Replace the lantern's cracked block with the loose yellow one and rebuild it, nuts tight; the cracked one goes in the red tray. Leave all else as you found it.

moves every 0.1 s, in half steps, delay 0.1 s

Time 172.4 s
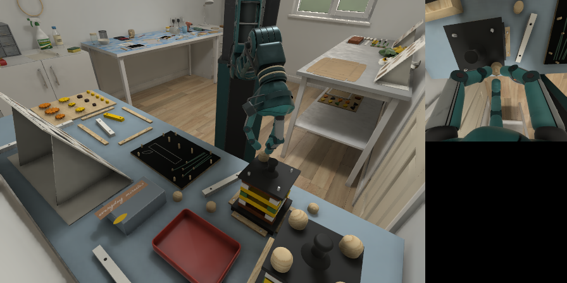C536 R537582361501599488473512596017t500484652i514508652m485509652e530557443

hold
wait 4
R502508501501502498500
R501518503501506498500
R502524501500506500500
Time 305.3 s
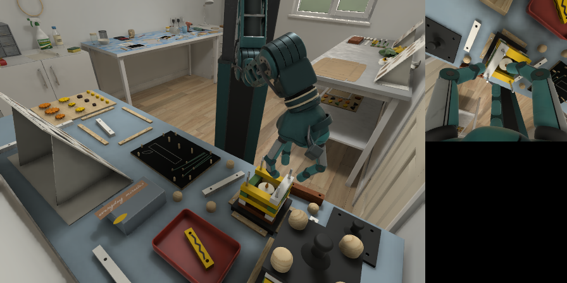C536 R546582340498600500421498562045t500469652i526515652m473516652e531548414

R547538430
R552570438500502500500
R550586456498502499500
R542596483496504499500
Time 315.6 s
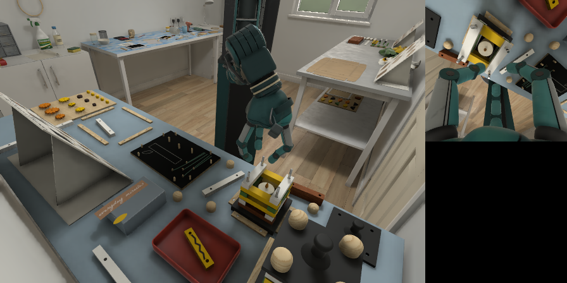C536 R534581354500600499417500555045t500469652i526515652m473516652e526552424

R609486512503470499500
R617508513502468501500
R613528511500470500500
R598554510501470498500
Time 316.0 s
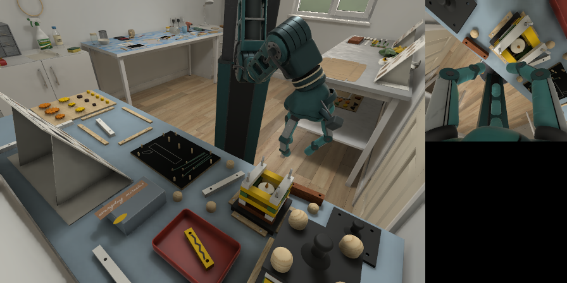C536 R557579356499600500406499535045t500469652i526515652m473516652e532551421

R578578509501470498500
R551598506499470497500
R526604503499472497500
R510590502499478497500
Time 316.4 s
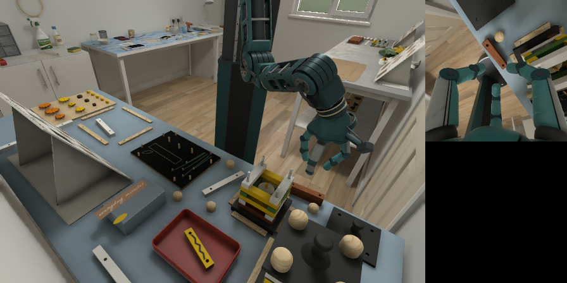C536 R572597358499600500401499513045t500469652i526515652m473516652e537552423

R502566501498486499500
R500536500
hold
hold
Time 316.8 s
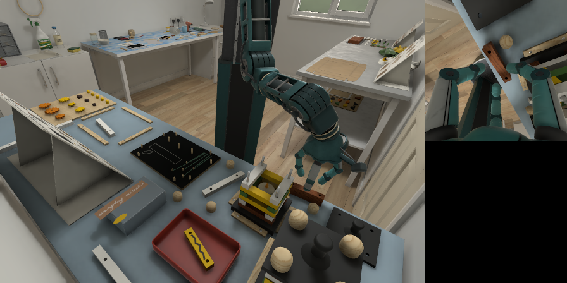C536 R573609358499600500400499505045t500469652i526515652m473516652e538552423

R497500501501500498500
hold
hold
R500518500
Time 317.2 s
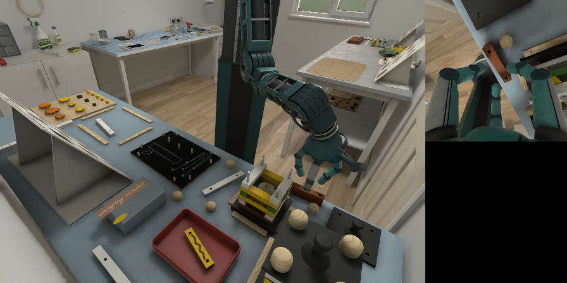C536 R573609358500600500400500504045t500469652i526515652m473516652e537552423

R500534500
R500540500
R500536500
R500522500
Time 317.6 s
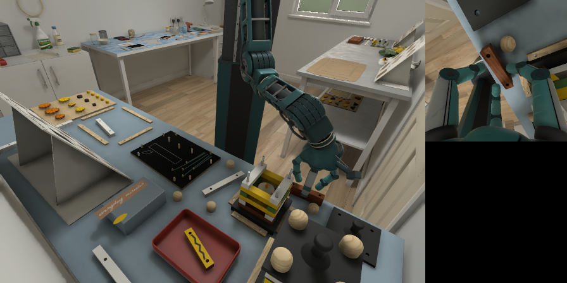C536 R573615358500600500400500504045t500469652i526515652m473516652e538552422

hold
hold
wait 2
Rt500503500i498499500m502499500
Rt500505500i496498500m504498500
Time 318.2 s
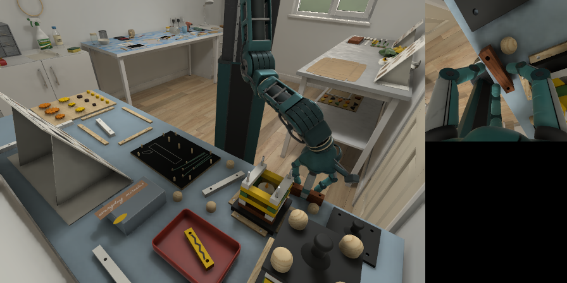C536 R573617358500600500400500504045t500469652i526515652m473516652e538552422

hold
Rt500505500i496498500m504498500
Rt500505500i496498500m504498500
Ri496498500m504498500
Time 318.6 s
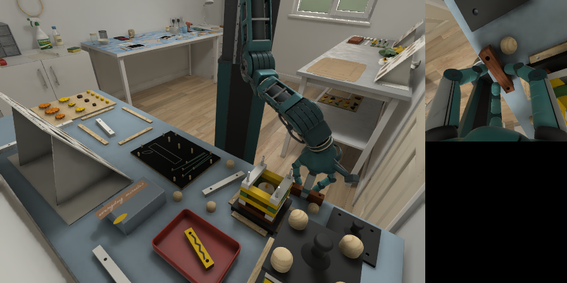C536 R573617358500600500400500505035t500475652i522513652m477513652e538552422

Rt500501500i498499500m502499500
Rt500504499i494497498m506497498
R500496500t500504498
R500476500i494497498
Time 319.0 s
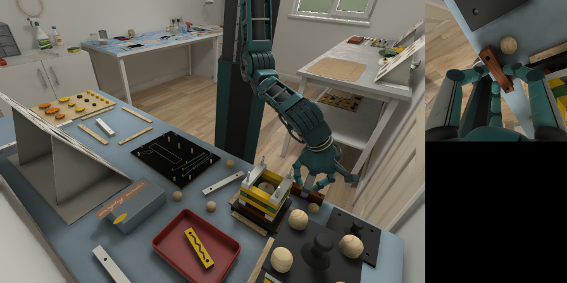C536 R573617358500600500400500505028t500478652i520511652m481511652e538552422

R500452500t500503499i493496498
R498430499i494496498m503498499
R496416499500502500500
R494400498500504500500t500503499
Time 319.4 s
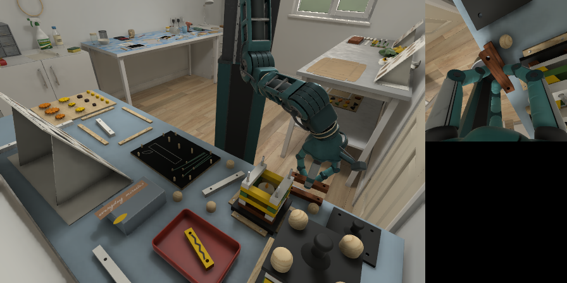C536 R572605358500600500400500505026t500480652i520511653m483510651e537552423

R487392500502506501500
R471392498502506501500
R451402495502506501500
R424428492502506501500
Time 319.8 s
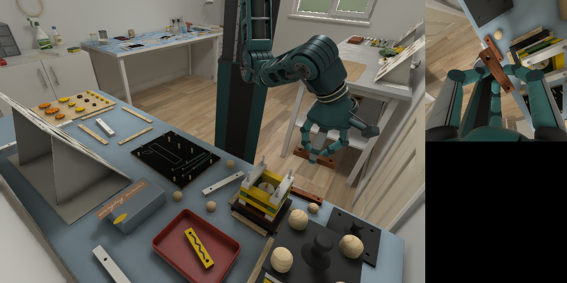C536 R568583358500600499400501509025t500480652i520512653m483510651e537551420

R404460489502504501500
R406500489500504500500
R424530492500504500500
R458544498
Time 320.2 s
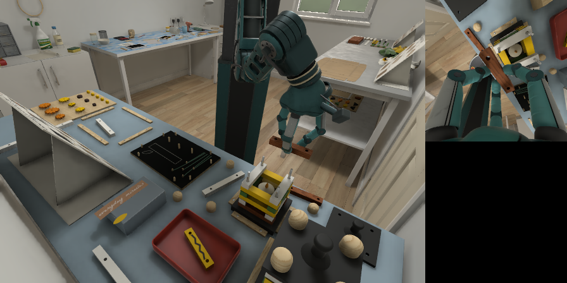C536 R549577356501600500401501512025t500480652i520512653m483510651e531550417

R488540498501502503500
R500524500
hold
hold
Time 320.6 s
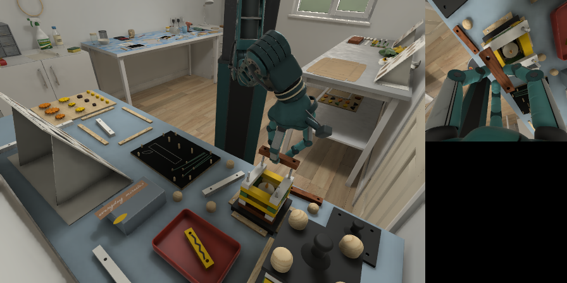C536 R546584356500600500401500514025t500480652i520512653m483510651e529551419

hold
R500500500
R500502500
R502506501497500501500
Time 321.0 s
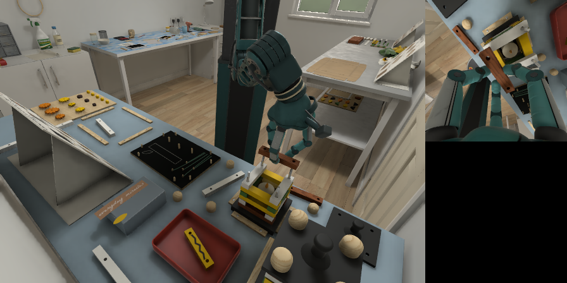C536 R545584356500600500401500514025t500480652i520512653m483510651e529551419

R502512501
R500514500497498501500
R500516500
R500518500
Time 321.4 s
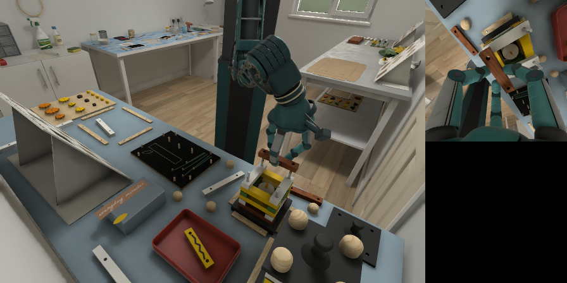C536 R546586356499600499401499513025t500480652i520512653m483510651e529551421

R500518500
hold
hold
hold
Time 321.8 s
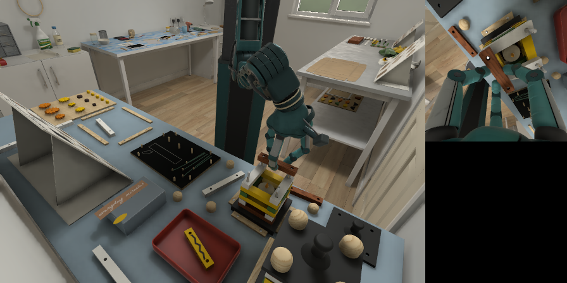C536 R546589356499600498401499513025t500480652i520512653m483510651e529552422

R500500500
hold
R501502498
R503506499500502500500
R502504501
R499504504
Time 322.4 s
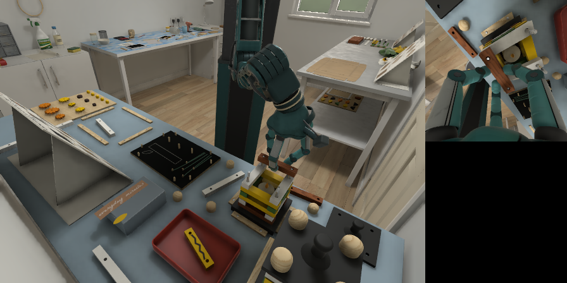C536 R546590355499600498401499514025t500481651i520512653m483510651e529552422

hold
R498502499
R499502496
R499504496
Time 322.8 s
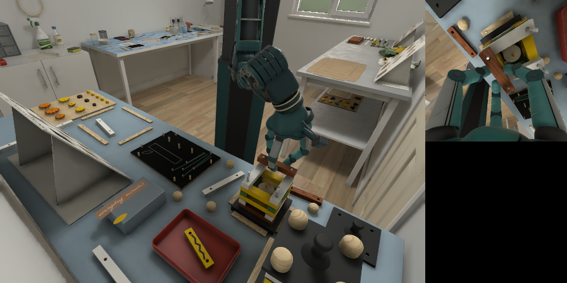C536 R546591356499600498401499514025t500481651i520512653m483510651e529552422

R501504498
R500504500t500501499i495497497m502499499
R500504500t500501500i495497498
Rm501499499
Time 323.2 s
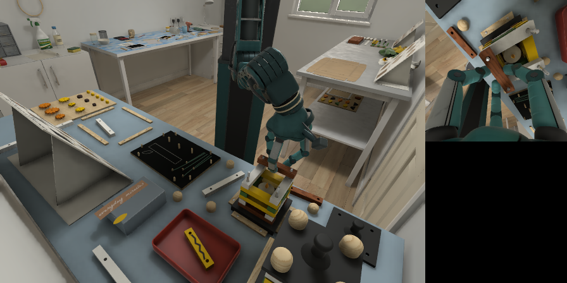C536 R546591355499600498401499514025t500480651i520512653m483510651e529552422

hold
hold
R500510500
R500520500
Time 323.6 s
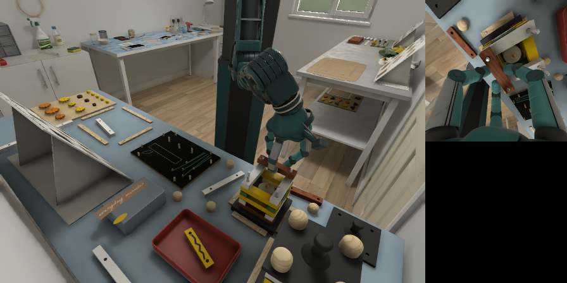C536 R546592355499600498401499514025t500480652i520512653m483510651e529552422

hold
R500504500
hold
hold
Rt500500499i496498498m501500500
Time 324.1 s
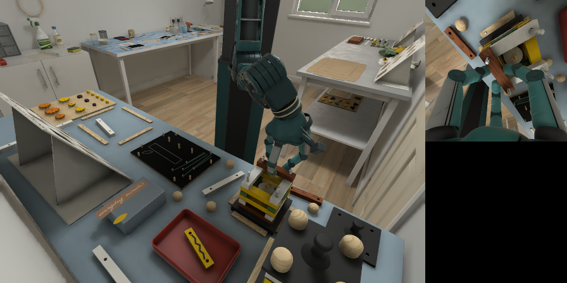C536 R546594355499600498401499514025t500480652i520512653m483510651e529552423

Rt500495500i500500499m496502501
Rt500491500i505503499m492505501
Rt500490501i506504500m491505501
Rt500493501i506504501m493504501
hold
